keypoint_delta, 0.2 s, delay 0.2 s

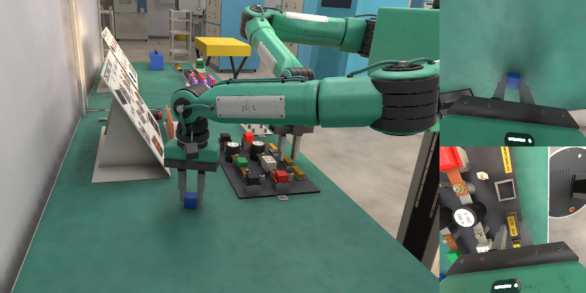R 206 396 931, -1 100 1, 97 0 22, 28. L -45 403 699, 0 100 -1, -99 0 13, 27. Base. Camera 1229, 2 38 93, 100 -4 0

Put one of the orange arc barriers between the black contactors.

R486470510500501499500501499 L500490501527500497474500504 B500500500
